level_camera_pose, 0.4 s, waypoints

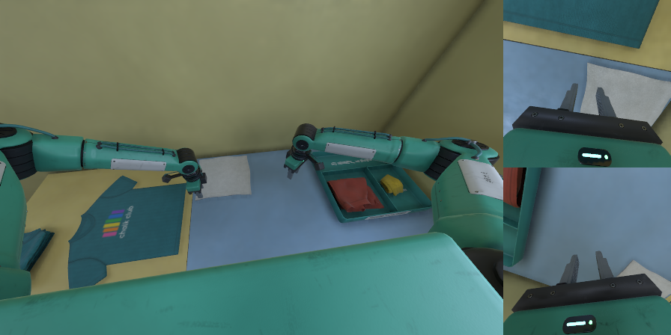R 180 592 428, 0 100 1, -70 1 -71, 34. L -227 652 374, 0 100 0, -14 0 99, 37. Base. Head -8 52. Camera 726, 0 79 61, 100 0 0
R545648357500600501430501429034 L443663343500600500486500599037 B500500500 E500500

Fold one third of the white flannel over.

R527651353500600500454500411034 L443666343500600500486500599040
